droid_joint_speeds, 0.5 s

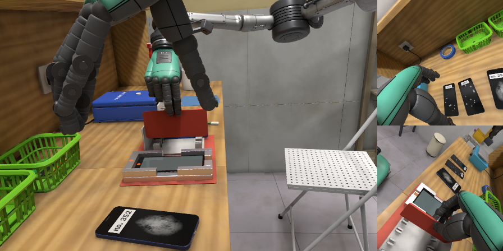R joints 56 58 -39 75 97 -86 -71, 528 -359 118, -1 -7 -100, 21 97 -7, 0, tips 15 40 124, 24 54 125, 6 54 125, -10 41 57, -21 41 52. L joints 64 8 -36 92 17 -102 37, 598 39 242, 0 0 -100, -100 0 0, 96, tips 15 12 123, 21 -106 124, 4 -106 125, -13 -107 122, -28 -104 102. Torso joints 223. Base. Camera 600 300 312, -14 -93 -34, -98 18 -7

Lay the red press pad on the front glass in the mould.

[0.30, -0.28, -0.35, 0.15, -0.63, -0.22, 0.50, 1.00, 0.000, 0.000, 0.000, 0.000, 0.000, 0.000, 0.000, 0.000, 0.000, 0.000, 0.000, 0.000, 0.000, 0.000, 0.000, 0.00, 0.00, 0.00, 0.00, 0.00, 0.00, 0.00, 0.00, 0.000, 0.000, 0.000, 0.000, 0.000, 0.000, 0.000, 0.000, 0.000, 0.000, 0.000, 0.000, 0.000, 0.000, 0.000, 0.000, 0.000, 0.000, 0.000]
